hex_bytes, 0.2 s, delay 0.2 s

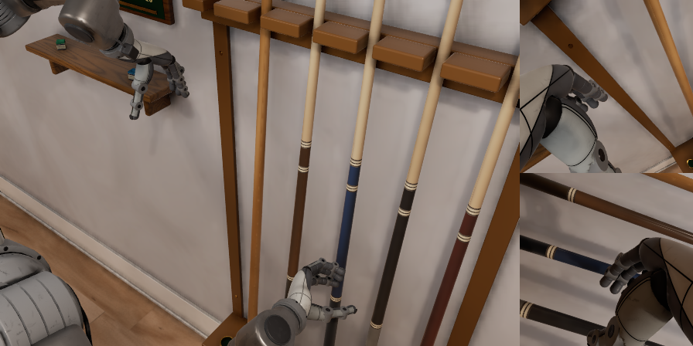R 152 798 650, 90 36 25, -25 -5 97, 57, tips 13 14 134, 25 87 136, 6 88 135, -11 88 131. L -205 492 889, 0 100 0, -61 0 -79, 104, tips 9 10 133, 25 -112 135, 6 -113 135, -11 -113 131. Camera 1625, -1 60 80, 100 1 0

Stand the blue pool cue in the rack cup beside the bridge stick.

7EA9617B17AB70F775739800800800800800800800800800800800800800800800800800800000800800800800800800800800800800800800
